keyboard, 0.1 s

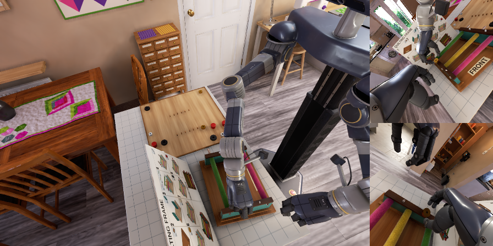R 131 715 206, -1 100 -2, 16 -2 -99, 35, tips 15 22 124, 24 72 125, 6 72 125, -10 40 66, -22 39 59. L 288 663 165, 0 100 0, 100 0 -1, 32, tips 15 -23 124, 23 -70 125, 6 -70 125, -10 -40 66, -22 -39 60. Base. Camera 1715, -8 76 65, 99 10 0

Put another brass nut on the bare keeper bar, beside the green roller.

R> a1 r6 w12 z2 L> x1
